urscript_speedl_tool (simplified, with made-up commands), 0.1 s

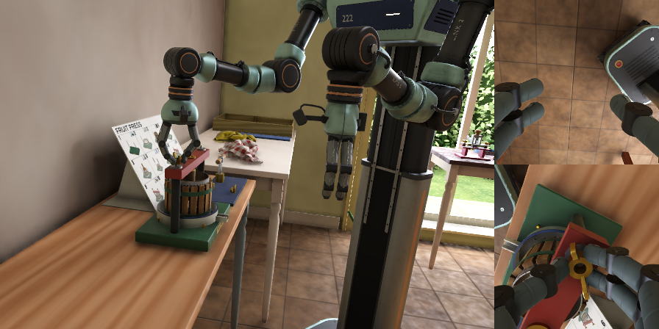R -159 227 898, -2 100 1, -94 -1 -34, 10, tips 0 -13 145, 12 13 146, -12 14 146. L 168 187 627, 0 100 0, 13 0 99, 56, tips 0 38 145, 12 -36 147, -12 -36 147. Base. Camera 1228, 2 25 97, 100 -7 0

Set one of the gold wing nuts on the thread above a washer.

right: speedl(in_tool([0.006, -0.002, 0.000, 0.03, -0.03, 1.93]), a=5)
right: rq_move(255)
right: set_thumb([0.000, 0.000, 0.000])
right: set_index([0.000, 0.000, 0.000])
right: set_middle([0.000, 0.000, 0.000])
left: speedl(in_tool([0.000, 0.000, 0.000, 0.00, 0.00, 0.00]), a=5)
left: rq_move(140)
left: set_thumb([0.000, 0.000, 0.000])
left: set_index([0.000, 0.000, 0.000])
left: set_middle([0.000, 0.000, 0.000])
set_base([0.000, 0.000, 0.00])
